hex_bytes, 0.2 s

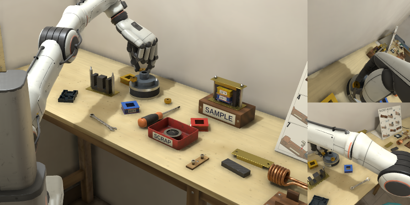R -37 713 1783, 0 100 1, 92 0 -39, 8, tips 21 46 176, 22 87 177, 9 64 89, -14 60 80, -31 59 72. Base. Camera 799, 0 43 90, 100 -1 0

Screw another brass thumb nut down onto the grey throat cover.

8067FB7F980280371EFFF7E076D82D7EE874821800800800800800800800800800800800800
